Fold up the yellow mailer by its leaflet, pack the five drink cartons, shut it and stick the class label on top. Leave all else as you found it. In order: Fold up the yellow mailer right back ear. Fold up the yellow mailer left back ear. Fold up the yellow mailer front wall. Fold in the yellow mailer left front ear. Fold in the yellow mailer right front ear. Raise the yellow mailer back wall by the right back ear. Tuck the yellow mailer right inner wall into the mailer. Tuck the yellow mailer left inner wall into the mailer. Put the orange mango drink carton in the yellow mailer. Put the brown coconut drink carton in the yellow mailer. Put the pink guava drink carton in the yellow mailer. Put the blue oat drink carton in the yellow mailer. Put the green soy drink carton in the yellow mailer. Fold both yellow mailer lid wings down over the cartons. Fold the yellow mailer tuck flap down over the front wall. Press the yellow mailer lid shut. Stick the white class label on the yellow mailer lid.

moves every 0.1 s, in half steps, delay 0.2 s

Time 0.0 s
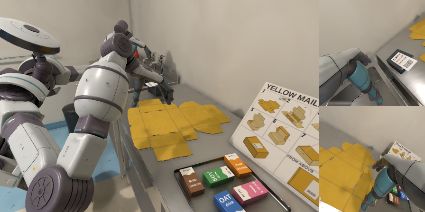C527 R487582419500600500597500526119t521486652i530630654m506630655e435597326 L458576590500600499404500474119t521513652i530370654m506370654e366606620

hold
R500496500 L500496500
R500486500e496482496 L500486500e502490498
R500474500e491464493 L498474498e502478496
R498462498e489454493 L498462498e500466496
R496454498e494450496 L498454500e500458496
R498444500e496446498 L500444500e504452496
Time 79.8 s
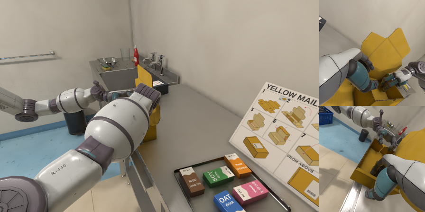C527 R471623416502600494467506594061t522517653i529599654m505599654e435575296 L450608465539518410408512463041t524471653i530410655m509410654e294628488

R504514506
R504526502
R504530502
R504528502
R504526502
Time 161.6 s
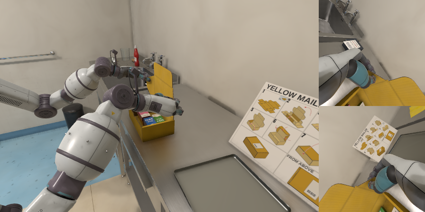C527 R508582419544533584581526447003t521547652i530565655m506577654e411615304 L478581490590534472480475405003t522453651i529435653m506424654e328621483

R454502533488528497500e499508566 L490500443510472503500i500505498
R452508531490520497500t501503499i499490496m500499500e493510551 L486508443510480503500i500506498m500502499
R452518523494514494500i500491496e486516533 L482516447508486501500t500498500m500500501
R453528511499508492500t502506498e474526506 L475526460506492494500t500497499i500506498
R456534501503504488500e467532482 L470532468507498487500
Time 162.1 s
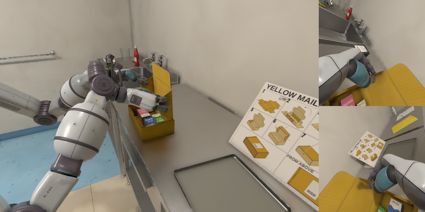C527 R496584424564537568568516428005t522545653i530566655m506573653e409619317 L473583478593537498504484401005t521456653i530433654m506428653e333625472

R462538497505500486500t501508498 L472538474507502485500i500506498
R470540498505496486500 L476540478505504486500
R476540498505496486500 L481540483505504488500
R478540498505496488500 L483540485505506488500
R482540497505494490500e473516460 L485542489503508488500e446520500
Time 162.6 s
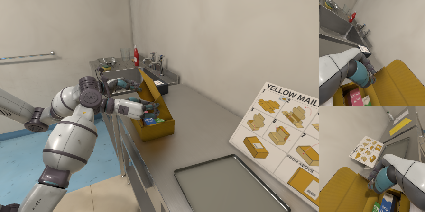C527 R488591422568526569569511428006t522545653i531567656m506574653e400627310 L466590474597526500503489401006t521456653i530431655m506428654e320634468

R486542497505490490500e477512453 L487542491503510488500e446516504
R490544495507488487500e474510450 L490542495503512488500e444514508
R492542495507486489500 L492542497503512488500e446510508
R496528500504490494500 L496530496501510492500
hold
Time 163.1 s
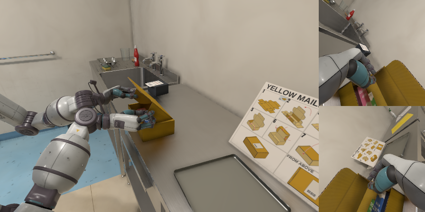C527 R483600419565513575575507434006t521544653i531567655m506574653e393631298 L461599473599513494495493400006t521456653i530431655m506428654e305639468

Rt504508498
R502506506 L506506498
Rt503506498i499492497
R500506504t501502499i499497499
Rt499500500i500501500
R498504504t499500500m500501500
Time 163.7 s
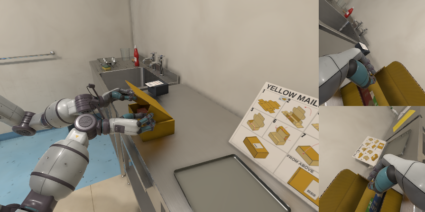C527 R483601419565512575575506434006t521544653i531567656m506574653e392631297 L461599473599512493494493400006t521456653i530431655m506428654e303639469

R498504502t499499500i500501500m500502500
Rt500499500m500502500
R496504498t500497500i500502499m500504500
R477502486t500494500i500510500m500507500
R456500473t500491500i499515499m500510501e480506465
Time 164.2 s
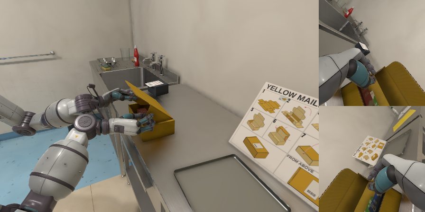C527 R482601419564513576575506435014t521541653i531573656m506577653e391631296 L461600473599512493493493400006t521456652i530431655m506428654e303639469

R443494462496496500500t501489500i499517498m500512501e480500449 Lt502496499i499509497
R445482456488492501500t501489500i499513498m500512501e488490439
R460452449468480502500t501489500i500509499m500512500e522454416
R476418442450468505500t500491500i500505500m500509500e569402393 Lt502495499i500509497
R484400439438458506500m500505500e598356383
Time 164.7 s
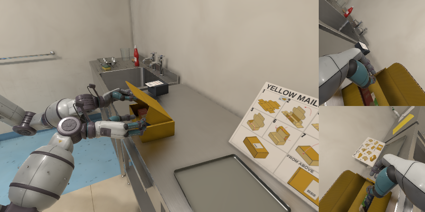C527 R469597410559522578580500440045t521527653i530592654m506593655e389628282 L461600473599512492493493400004t521455652i530433654m506428654e304639469

R484400443432454507500m500501500e601330391
R490408465436458506500m500499500e594340433 Li499508497
R498418494442462508500m500498500 Lt501496499
R505432516446464508500m500497500 Lt501495499i499509497m500501500
R513438539448466506500
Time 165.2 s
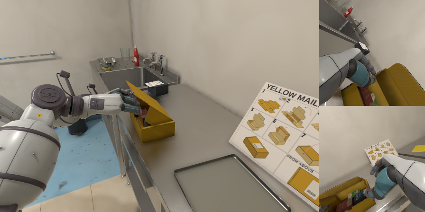C527 R465575399529566569596481477054t521521653i530595654m506597654e414592263 L461600472599512492493493400004t522455653i530433654m506428654e304639469

R520444563450468505500
R523448579450468505500
R527452594448466506500
R528458610446464506500e569406652
R530482620452468505500
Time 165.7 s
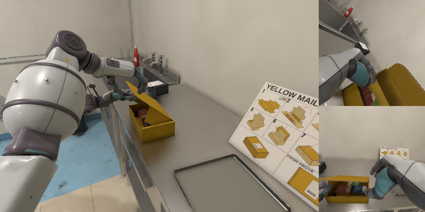C527 R469562415509593537598485516053t521521653i530595654m506595654e434571289 L461600472599512492493493400004t522456653i530434654m506429654e304639469

R531508622460476503500
R530534620468480502500
R532536614474482500500
R521528573484490499500
R508512528
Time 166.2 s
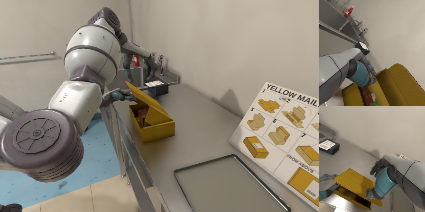C527 R476564445499600502591500542053t521521653i530595654m506595654e442556328 L461600472599512492493493400004t522456653i530434654m506429654e304639469

hold
hold
hold
hold
R500502502
